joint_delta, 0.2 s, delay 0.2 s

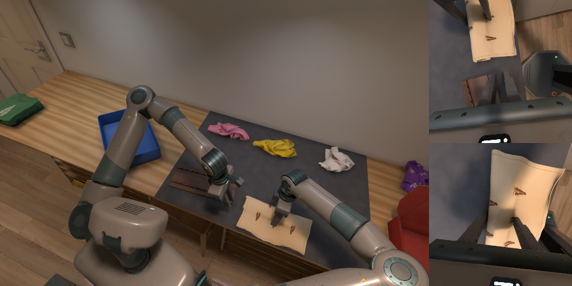R joints 124 49 -121 120 -73 77 -36, 512 -269 915, 0 0 -100, -99 -14 0, 71. L joints 120 13 -96 122 105 -65 25, 424 -83 982, 12 -24 -96, -99 -14 -9, 19. Torso joints 572. Base. Camera -1 -242 1820, 59 33 -74, 52 -85 3

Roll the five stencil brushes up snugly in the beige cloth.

R498499501496501500497494
